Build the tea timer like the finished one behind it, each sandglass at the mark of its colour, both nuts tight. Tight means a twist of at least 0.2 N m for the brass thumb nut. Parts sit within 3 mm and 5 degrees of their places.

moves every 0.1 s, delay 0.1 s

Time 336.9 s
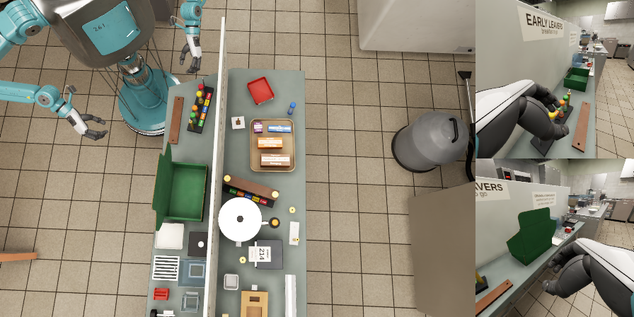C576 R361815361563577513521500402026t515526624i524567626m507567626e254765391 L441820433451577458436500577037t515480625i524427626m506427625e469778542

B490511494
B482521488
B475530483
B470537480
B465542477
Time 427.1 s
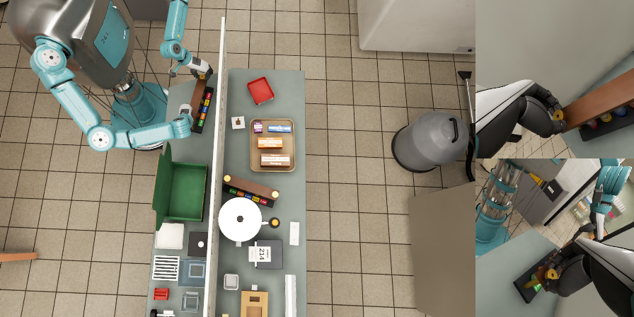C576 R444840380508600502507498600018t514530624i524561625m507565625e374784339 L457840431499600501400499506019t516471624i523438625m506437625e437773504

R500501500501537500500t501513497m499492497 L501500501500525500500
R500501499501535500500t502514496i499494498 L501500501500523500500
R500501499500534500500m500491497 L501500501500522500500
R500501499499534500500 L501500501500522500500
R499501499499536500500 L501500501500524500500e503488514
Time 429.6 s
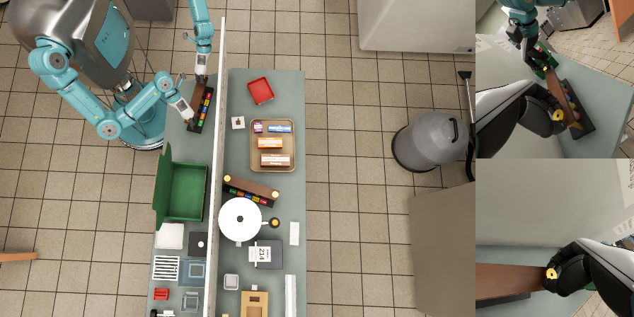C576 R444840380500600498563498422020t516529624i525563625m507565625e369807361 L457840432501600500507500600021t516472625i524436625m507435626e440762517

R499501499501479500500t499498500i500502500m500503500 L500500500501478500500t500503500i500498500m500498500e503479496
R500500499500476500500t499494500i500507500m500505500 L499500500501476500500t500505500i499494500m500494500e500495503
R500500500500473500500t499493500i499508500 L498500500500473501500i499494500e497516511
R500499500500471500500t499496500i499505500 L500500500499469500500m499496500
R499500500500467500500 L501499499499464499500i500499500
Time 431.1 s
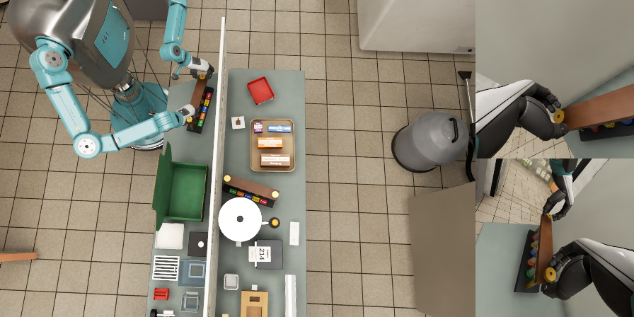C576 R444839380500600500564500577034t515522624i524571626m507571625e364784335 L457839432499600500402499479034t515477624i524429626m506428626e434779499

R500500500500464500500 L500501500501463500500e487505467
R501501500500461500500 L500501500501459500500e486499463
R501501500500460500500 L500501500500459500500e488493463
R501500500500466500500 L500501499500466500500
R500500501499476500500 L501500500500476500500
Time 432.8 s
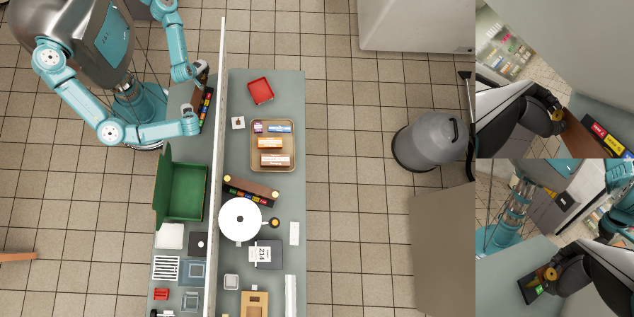C576 R444840380500600500481500598023t515527624i524565626m507565625e384783346 L457840431500600500457500410022t515471625i524435626m506434626e424779475

R500500499500503500500t500499500i500498499m500499499 L499500499500503500500t500495499i499503499m500503498
R500500499500505500500t501505499i499496499m499497499 L499500499500505500500t501489497i499505498m500505497
R500500499500509500500t501510497i499493498m499495497 L500500500500510500500t501485495i498509497m500509496e506498508
R500500499500515500500t501512497i499493498 L500500500500515500500
R500500499500522500500t501512497i499492498m500494498 L500499500500523500500t500485495i498510497m500510497
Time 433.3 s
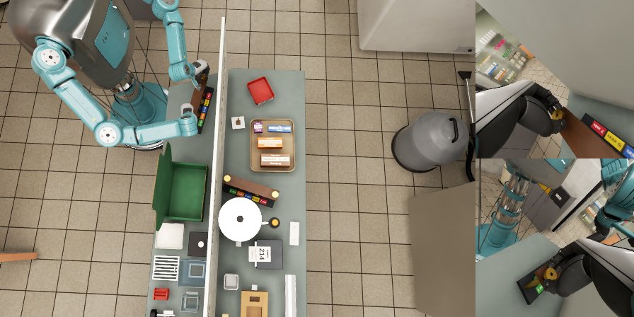C576 R444840380500600500491500600020t515529624i524563626m506564625e382783345 L457840431500600500447500415019t516469624i524436625m506435625e426779478

R500500499500529500500t502513497m500493498 L500499500500530500500m500509497
R500500500500534500500t502513496i498491497m500493497 L500499500500535500500e516494529
R500500500500536500500 L500499499500537500500
R499500499501536499500 L500499500500537500500
R500500499501535499500 L500499500500535500500
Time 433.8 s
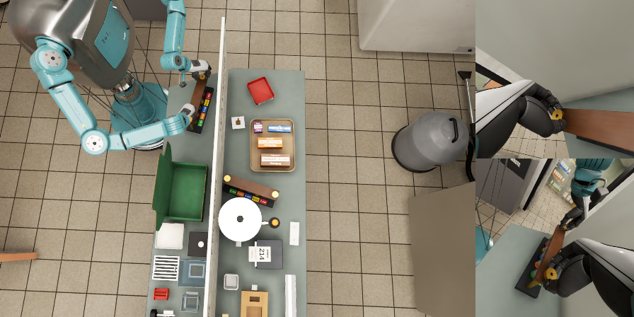C576 R444840380499600499545501589019t514529624i524563625m506563625e370785338 L457840431500600500409500458018t516469624i524437625m506436625e432777490

R500500499500534500500 L500499500500535500500e511487529
R500500500500534500500 L500499500500536500500
R499500500500537500500 L501499500500538500500
R499500500500540500500 L501499500500541501500e508484532
R499500500500544500500 L501499500500544501500i499508498
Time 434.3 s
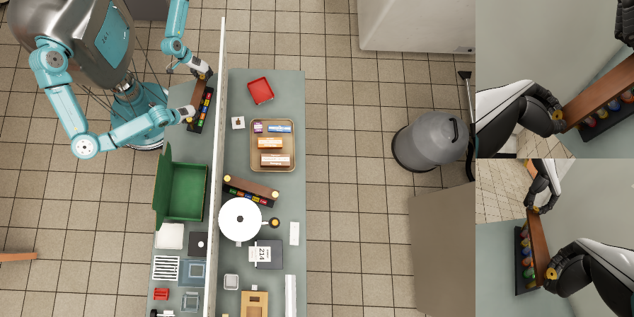C576 R444840380500600500589500545019t514529624i524563625m506564625e360786334 L457840431500600501403500524018t516470624i524437625m506436625e438771506

R500500500500546500500 L501499500499546500500e505481529
R500500500500545500500 L500499500499545500500
R500500500500542500500 L500500500500543501500
R500500500500537500500 L500500500500539501500e505470498
R499500500499533500500 L500500500500535500500
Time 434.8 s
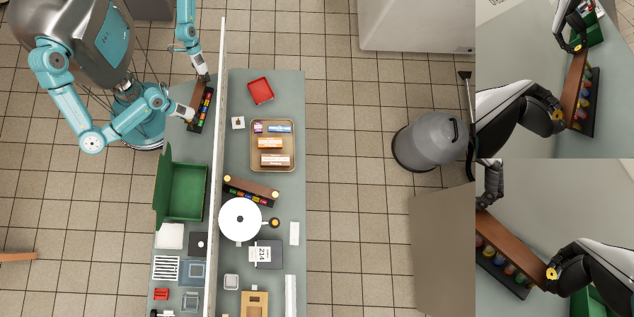C576 R444840380500600501595500470019t514529624i524563625m506563625e360797343 L457840432500600501449499586018t516470624i524438625m506436625e441761518

R499500500499527500500 L500500500500528500500e503470484
R500500500500522500500 L501499499500522500500e501489491
R500500500500519500500 L502499499500519500500
R500500500499518500500t503514497 L501499499499519500500e498527510
R500500500499519501500 L501499499499520500500
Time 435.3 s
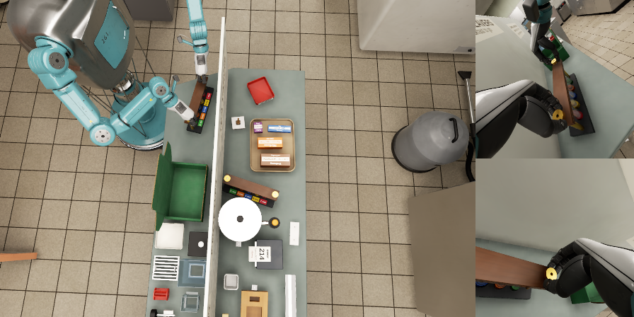C576 R444840380501600500574500432019t514529624i524563625m506563625e366804354 L457840432500600501491499600018t517470624i524438625m506437625e442752513

R500500500500517501500 L500499500499518500500
R500500500500510500500 L500499499500511500500t498484495m500506498
hold
L500499499500501500500
hold
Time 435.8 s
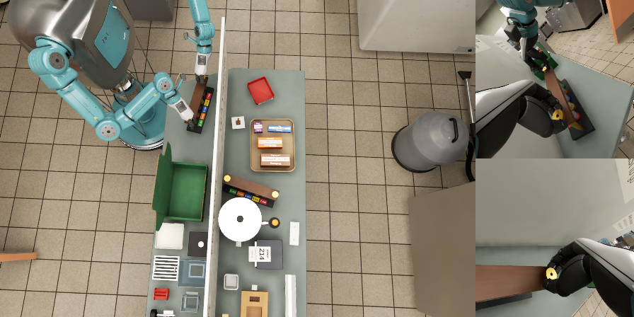C576 R444840380500600500559500419019t515529624i524563625m506563625e369806360 L457840432500600500511500599018t517470624i524438625m506437625e441762516

hold
R500500500500499500500t502512496i499493498m500495498 Lt498486496i499506498m500506498
R500500500500498500500t501505499i500497500m500498500 L500499499500498500500t499494498i499503499m500502499
R500500500500493500500t500499500i500501500m500501500 L500499499500493500500t500501500i500499500m500499500
R500500500500488500500t500499500m500501500 L500499499500488500500t500501500
R499500500500484500500t500498500i500502499m500502499e492492484 L500499499500483500500t500501500i500498500m500498500
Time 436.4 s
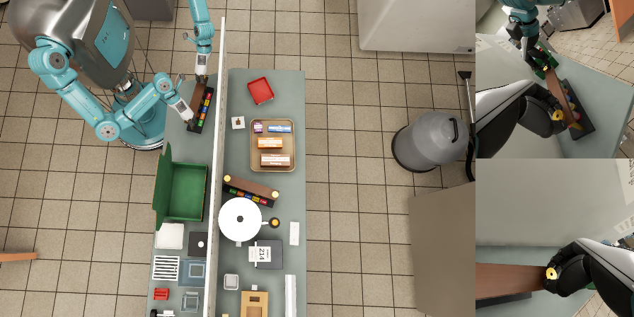C576 R444840380500600500563500422020t515528624i524564626m507564625e369806359 L457840431500600500507500600020t516472624i524437626m506436626e441761516

R500500500500482500500t500498500i500502500m500502500 L500500500501480500500t500501500i500498500m500497500
R500499500501480500500t500496500i500505500m500505500 L498500500501479501500t500503500i500495500m500495500e502483494
R500500500501478500500t500495500i500506500m500506500 L497500500500477501500t500506500i500493500m500494500e499508509
R500499500500476500500i500504500m500505500 L499500500499474501500t499506500
R500499500500472500500t500498500i500502500 L502499500499470500500t499502500
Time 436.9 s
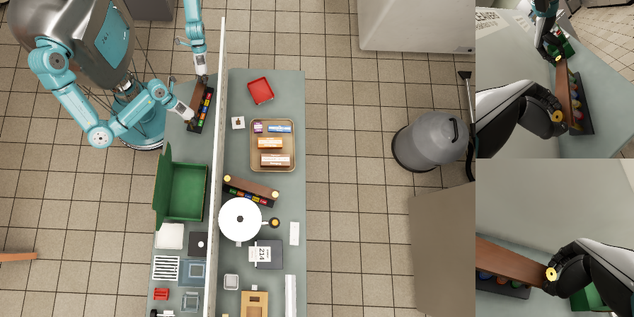C576 R444840380500600500585500447030t515524624i524569625m507569625e364802350 L457840431500600501473499596029t516476625i524432626m506431626e442754515

R500499499500467500500 L502499500500465499500
R500500499500462500500 L501499499500459499500i499500500
R500500499501458500500 L501499499500455500500e495523485
R500500499501456500500 L500500499500453500500
R500499498501456500500 L500500499500454499500
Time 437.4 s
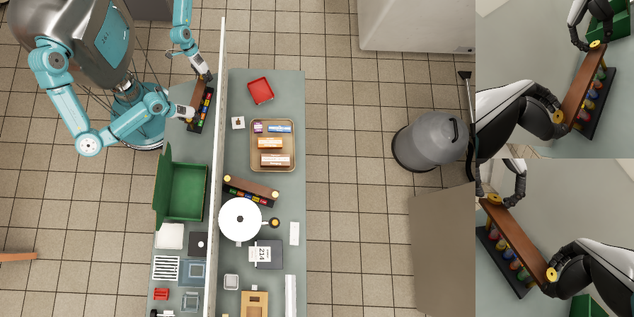C576 R443840380500600499600500507034t515522624i524571625m507571625e358792338 L457839431499600500420499560034t515478625i524429626m506429626e439768516

R500500499501458500500 L500501500500456499500e494515467
R501499500500461500500 L500500500500460500500
R501500500500464500500 L500501500501463500500
R500500500500466500500 L499501500501464500500e491506468
R500500500501466500500 L499501499500465500500
